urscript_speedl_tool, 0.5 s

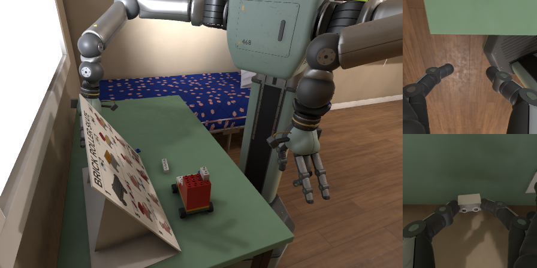R -400 464 757, -19 97 -16, 50 -4 -86, 24, tips 0 -22 144, 23 87 141, 0 20 146, -23 87 140. L 256 399 496, 0 100 0, -31 0 95, 44, tips 0 32 145, 23 -103 129, 0 -30 147, -23 -103 129. Base. Camera 530, 3 50 86, 100 -5 0

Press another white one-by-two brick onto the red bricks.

speedl(in_tool([0.132, -0.029, -0.130, -0.01, -0.01, -0.02]), a=5) # right
rq_move(236) # right
set_thumb([0.000, 0.000, 0.000]) # right
set_index([0.000, -0.009, 0.005]) # right
set_middle([0.000, 0.000, 0.000]) # right
set_ring([0.000, -0.016, 0.008]) # right
speedl(in_tool([0.000, 0.001, 0.000, 0.00, 0.00, 0.00]), a=5) # left
rq_move(167) # left
set_thumb([0.000, 0.000, 0.000]) # left
set_index([0.000, 0.000, 0.000]) # left
set_middle([0.000, 0.000, 0.000]) # left
set_ring([0.000, 0.000, 0.000]) # left
set_base([0.000, 0.000, 0.000])
